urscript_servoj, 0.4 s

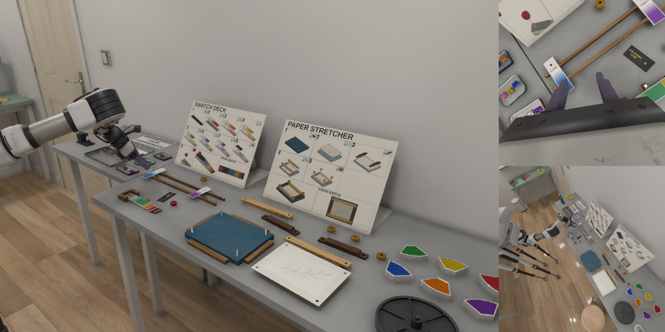R joints 14 108 -110 111 -115 74 109, 737 266 89, 57 -6 -82, -9 -100 1, 52. Torso joints 636. Base. Camera 428 -1149 680, 44 80 -41, 87 -50 -3
servoj([0.2432, 1.8858, -1.9228, 1.9352, -2.0080, 1.2925, 1.9109])
rq_move(135)
set_torso([0.636])
set_base([0.000, 0.000, 0.0000])

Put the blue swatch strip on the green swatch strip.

servoj([0.2680, 1.8545, -1.9298, 1.8796, -2.0636, 1.0744, 1.6025])
